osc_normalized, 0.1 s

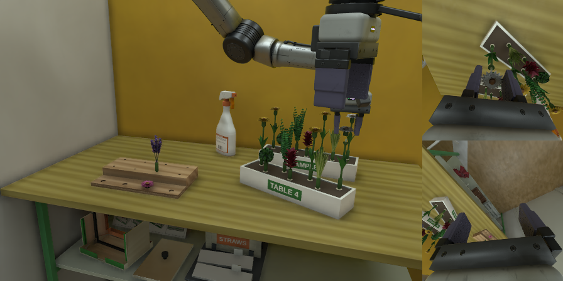R 605 57 387, 0 0 -100, 0 -100 0, 94. L 494 480 234, 0 0 -100, -93 -37 0, 40. Base. Camera 753 -421 454, -60 74 -28, 78 63 1

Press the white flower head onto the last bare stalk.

[0.000, 0.000, 0.000, 0.000, 0.000, 0.000, -1.00, 0.008, -0.008, -0.014, 0.000, 0.000, 0.000, 0.20, 0.000, 0.000, 0.000]
